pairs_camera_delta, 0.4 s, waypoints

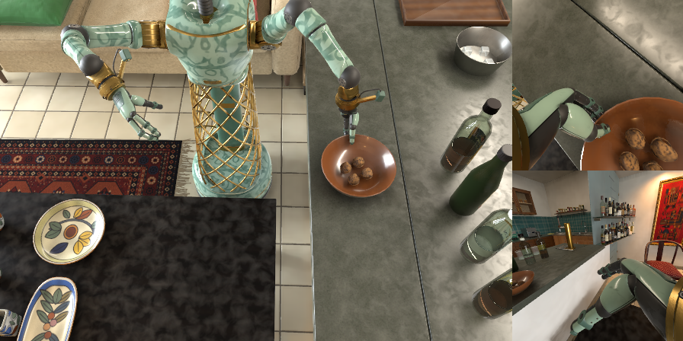R -244 -124 1035, 79 34 51, 6 79 -61, 81, tips 13 -10 103, 18 89 104, 3 90 105. L 270 -87 1190, 7 97 22, -10 23 -97, 7, tips 13 -27 104, 19 -47 105, 3 -47 104. Camera 1905, -3 -52 -85

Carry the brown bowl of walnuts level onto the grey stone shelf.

R: position x=+0 y=-1 z=+0 rotation rx=-0.1 ry=+0.0 rz=+0.0 | L: position x=+0 y=-15 z=-8 rotation rx=-0.1 ry=+0.0 rz=+0.0 grip=+32 thumb thumb_x=+0 thumb_y=+14 thumb_z=+0 index index_x=-1 index_y=-17 index_z=+1 middle middle_x=+0 middle_y=-19 middle_z=+1
